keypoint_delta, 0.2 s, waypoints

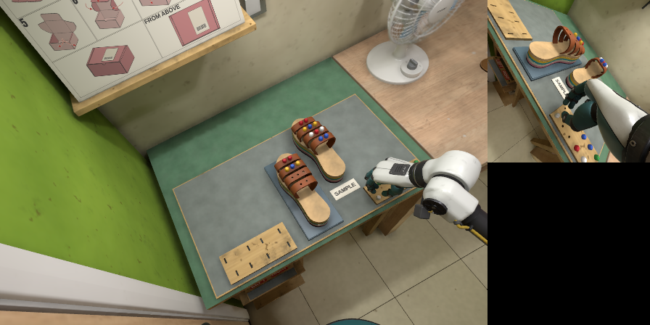R 236 816 321, 0 100 -1, -82 1 57, 12, tips 15 36 123, 23 63 125, 6 63 124, -10 40 65, -22 39 59. Base. Camera 896, -15 87 47, 99 17 0

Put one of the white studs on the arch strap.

R504518498505499495496499502t500494502i500502501m500501501r500500500l500500501 B500500500
